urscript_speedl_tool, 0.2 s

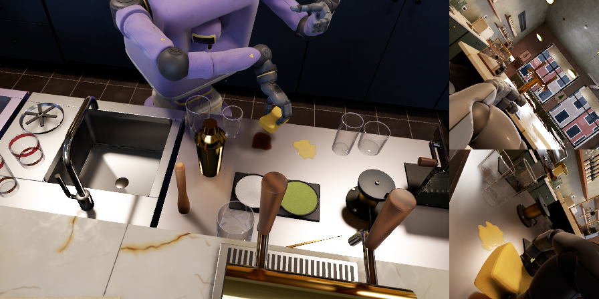R 189 917 898, -14 94 -31, 71 -13 -70, 36, tips 16 14 106, 26 65 107, 7 65 107. L 246 616 1003, -87 -11 -47, -48 -1 88, 83, tips 17 11 104, 26 -92 107, 7 -92 107. Camera 1212, 2 77 64, 100 -3 0

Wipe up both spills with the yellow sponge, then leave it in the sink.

speedl(in_tool([0.003, 0.000, 0.008, 0.02, -0.02, -0.03]), a=5) # right
rq_move(192) # right
set_thumb([0.000, 0.000, 0.000]) # right
set_index([0.000, 0.000, 0.000]) # right
set_middle([0.000, 0.000, 0.000]) # right
speedl(in_tool([0.000, 0.000, 0.000, 0.00, 0.00, 0.00]), a=5) # left
rq_move(0) # left
set_thumb([0.000, 0.000, 0.000]) # left
set_index([0.000, 0.000, 0.000]) # left
set_middle([0.000, 0.000, 0.000]) # left
